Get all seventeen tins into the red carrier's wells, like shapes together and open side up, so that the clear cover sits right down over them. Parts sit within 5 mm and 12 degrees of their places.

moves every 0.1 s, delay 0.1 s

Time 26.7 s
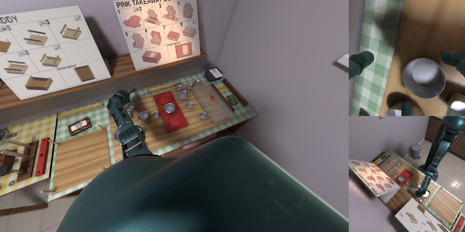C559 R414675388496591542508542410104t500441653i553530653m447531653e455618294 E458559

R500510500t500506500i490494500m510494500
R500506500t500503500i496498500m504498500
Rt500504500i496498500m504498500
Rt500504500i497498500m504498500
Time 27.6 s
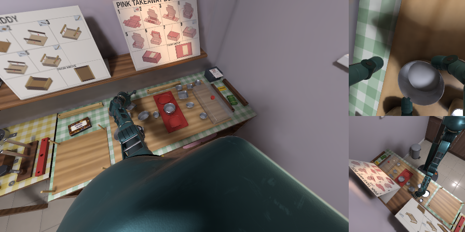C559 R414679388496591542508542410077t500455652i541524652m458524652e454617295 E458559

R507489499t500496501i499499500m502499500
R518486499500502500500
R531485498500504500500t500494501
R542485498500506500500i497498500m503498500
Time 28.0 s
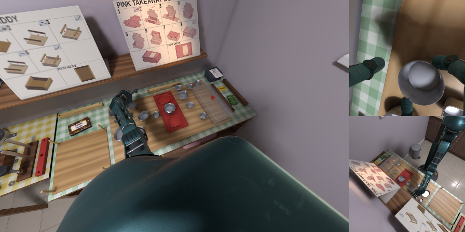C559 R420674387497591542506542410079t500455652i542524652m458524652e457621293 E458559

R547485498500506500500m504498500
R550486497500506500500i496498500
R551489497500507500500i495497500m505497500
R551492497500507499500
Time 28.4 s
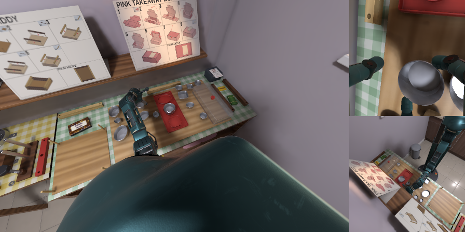C559 R441667386501591543497543410079t500454652i542524653m458524653e467630287 E458559

R551494497500507499500
R551495497500507500500i494497499m505497499
R551496497499507500500m506497499
R551496497499507500500i494496499
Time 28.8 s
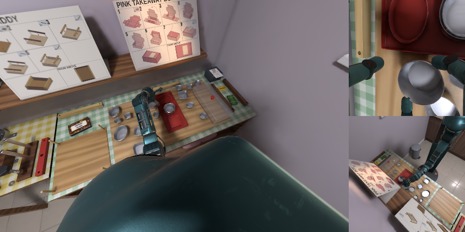C559 R463665384505591542488543410079t500454652i542524653m458524653e477635283 E458559

R551497497500507499500m506496499
R548499497500506499500i493496499m507496499
R542499498500505500500
R532500498500504500500m507496499
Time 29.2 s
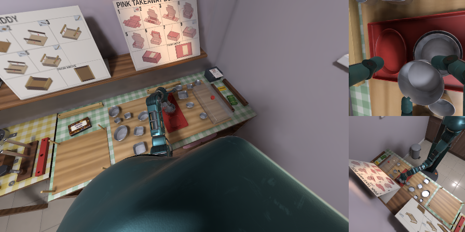C559 R485664383509591541480542411078t500454652i542524653m458524653e484637281 E458559

R522500499500503499500i492496499m508496499
R511500500500502499500
Ri492495499m508495499
Ri491495499
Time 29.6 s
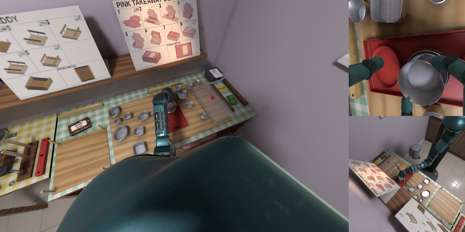C559 R493664382511591541477542412078t500454652i542524653m458524653e487637280 E458559

Rm509495499
hold
R500505499i491495499
R501512497i490494499m510494498
R501516497
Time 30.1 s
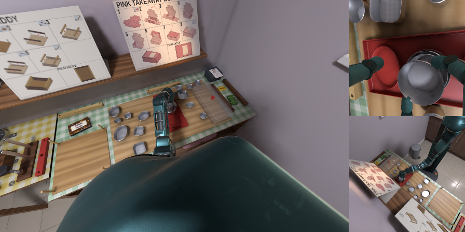C559 R493666382511591541477542412078t500454652i541524653m458524653e487638280 E458559

R500516499
R500513501
R501509503i489494498
R501505503m510494498
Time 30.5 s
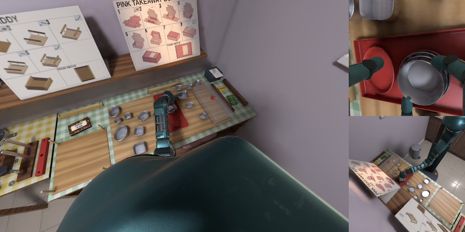C559 R493672382511591541477542412078t500454652i542524653m459524652e488638278 E458559

R500502501
Ri489493498m511494498
hold
Rt500498500i490494498m510494499
Rt500492500i495497499m504497500
R500499500t500487500i501501499m498501500
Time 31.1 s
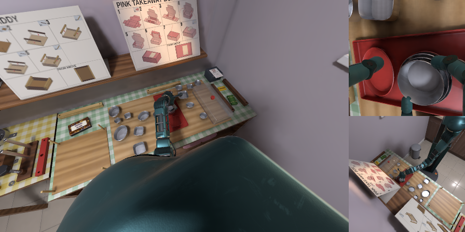C559 R493673382511591541477542412078t500454652i541524653m459524652e488638278 E458559

R500497500t500487500i505503500m494503500
R500496500i507504500m492504500
R497492498i508505500m492505500
R492486495500499500500i507504500m493504500
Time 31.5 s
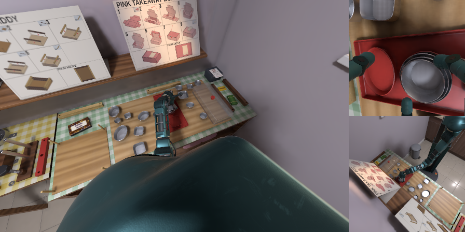C559 R493672382511591541477542412095t500439652i546526652m454527653e488638278 E458559

R483482489500498500500i505503500
R473480482500497500500
R465477478500497500500
R461476475500496500500
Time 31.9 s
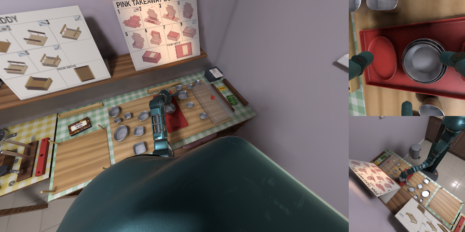C559 R486665378510591541479542412106t500439652i553530652m447530653e485639276 E458559

R460476475500496500500
R460476475499496500500
R460476475499496500500
R460476475499496500500
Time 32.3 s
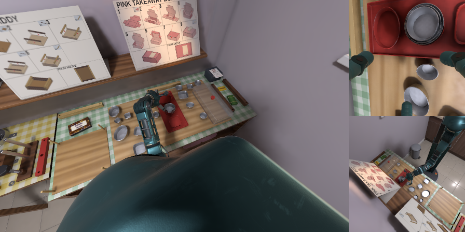C559 R469654367508590542484543411106t500438652i553531652m447530653e480640272 E458559

R460476474499496500500
R460475474500496500500
R460475475500495500500
R460476475499495501500
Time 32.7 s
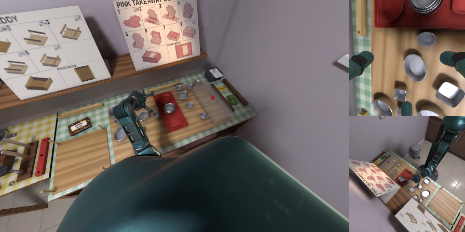C559 R451643356505590543490543410106t500438652i553531652m447531653e473639271 E458559

R460476475499496501500
R460476475500496500500
R460476475500496500500
R461475475499496500500
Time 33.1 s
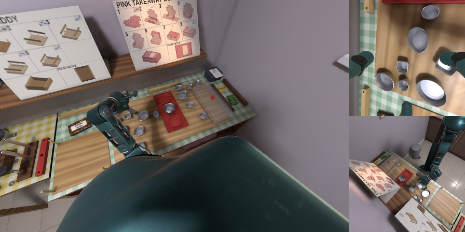C559 R433633345502590543495543410106t500438652i553531652m447531653e462636271 E458559

R463477476499496500500
R465479478499496500500
R472483483500497500500
R480487488500498500500
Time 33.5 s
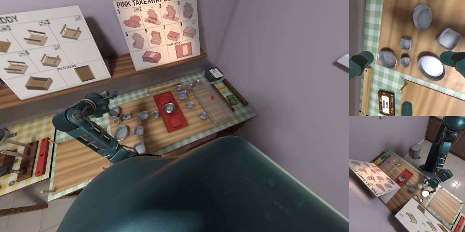C559 R417623335500591542501542409106t500438652i553531652m447531653e450630271 E458559

R489493493
hold
R500500500
hold
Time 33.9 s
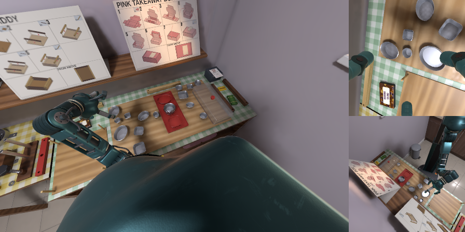C559 R411619331499591542502542409106t500438652i553531652m447531653e445628270 E458559

hold
R500503500
R500508500e500509500
R500515500e499516501
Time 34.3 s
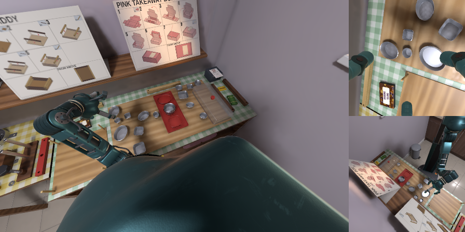C559 R411620331499591542502542409106t500438652i553531652m447531653e445628270 E458559

R500522500e500521500
R500526500e503524498
R500526500e503524498
R500522500e501521500
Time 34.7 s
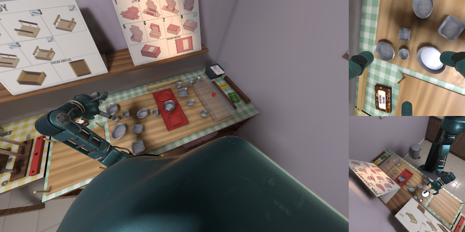C559 R411621331499591542502542409106t500438652i553531652m447531653e446628270 E458559

R500519500e500520500
R500519500e499519501
R500520500e500520500
R500519500e499519501
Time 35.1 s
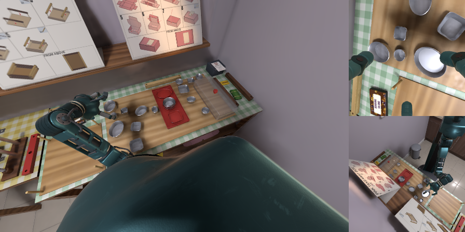C559 R411621331499591542502542409106t500438652i553531652m447531653e446627270 E458559

R500520500e500520500
R500520500e500520500
R500516500e498518501
R500509500e496513503
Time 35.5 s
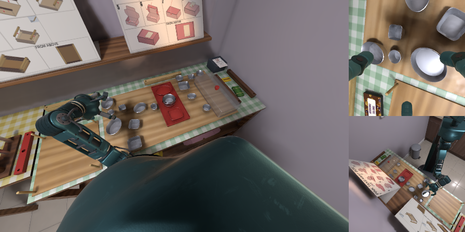C559 R411621331499591542502542409106t500438652i553531652m447531653e446627270 E458559

hold
hold
hold
hold
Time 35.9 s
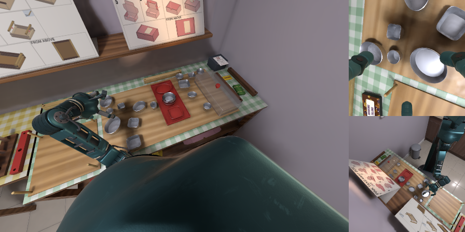C559 R411619331499591542502542409106t500438652i553531652m447531653e445627270 E458559

hold
R499508501499497500500t500496500i503502500m496502500
R498516502498493500500t500491500i508505500m492505500
R496525503497490500500t500490500i509505500m491505500
R495532504497487500500i507504500
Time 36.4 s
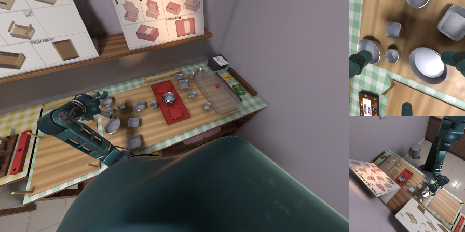C559 R411622332497591541507541409114t500434652i556532653m444533653e447629270 E458559

R495536504496485499500
R495534504496486499500
R496526503497489500500
R497518502498492500500
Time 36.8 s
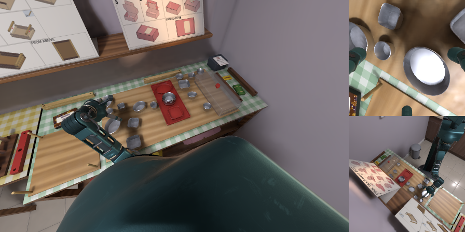C559 R408635333491593535524536410128t500428652i563536653m438536653e456634268 E458559

R498509501
hold
hold
hold
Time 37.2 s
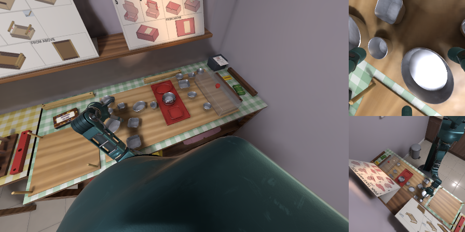C559 R407642334488594532532534412128t500428652i563536653m438536653e459636268 E458559

R501510500t500508500i496498500m504498500
R501518501500501500500t500514500i491495500m509495500
R501517501i490494500m510494500
R501511500i490494500m510494500
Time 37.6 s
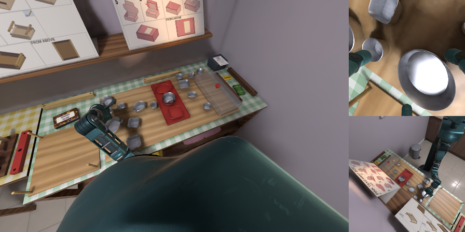C559 R407646334489594532531534411112t500438653i557533653m444533653e460637267 E458559

R500506499i496498500m504498500
Rt500503500i501500500m500500499
Rt500494500i496498500m504498500
Rt500498501i490494500m509495500
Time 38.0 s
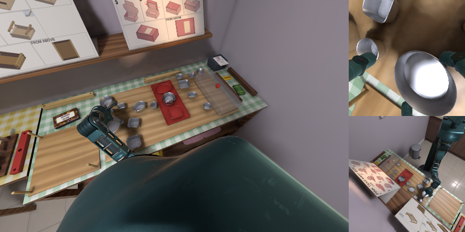C559 R407649334489594532531534411102t500443652i553531653m448530652e462638265 E458559

Rt500503501i484491500m515491500
R501498501t500507500i485491499m515491499
R503491504500501500500
R507483508500503500500
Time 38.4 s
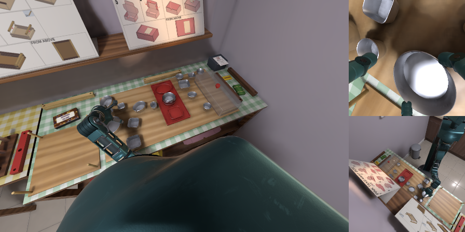C559 R408648334489594532531534411098t500444653i550529653m450529652e462638265 E458559

R517478516500507500500
R526477525500511500500
R532481532500513500500
R536488536500514500500
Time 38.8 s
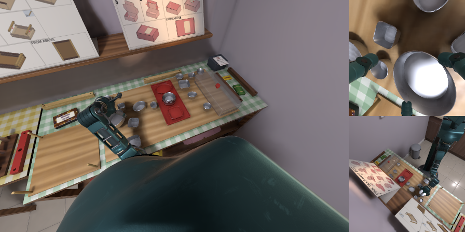C559 R416639343492594533520534408097t500445653i550529653m450529652e460635271 E458559

R538494538500515500500
R539498539500516500500
R539500539500516499500
R539499539501516499500
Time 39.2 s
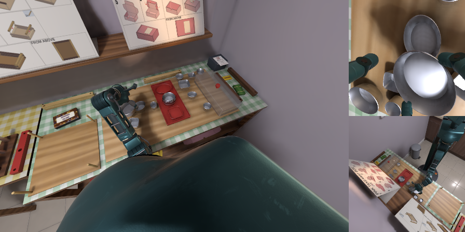C559 R434637359500594533498533406097t500445653i550529653m450529652e462631281 E458559

R539499539501516500500
R539500538500516500500
R539500539501516500500
R539500539501516499500
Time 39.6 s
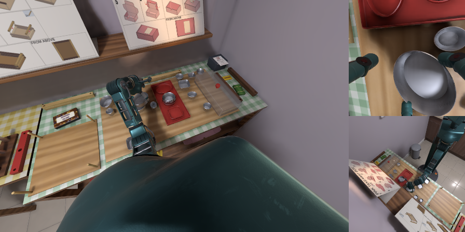C559 R451637376508594532476533409097t500445653i550529653m450529652e466626291 E458559

R539500539501516499500
R538500539500516500500
R538502539500516500500
R538503538501515500500
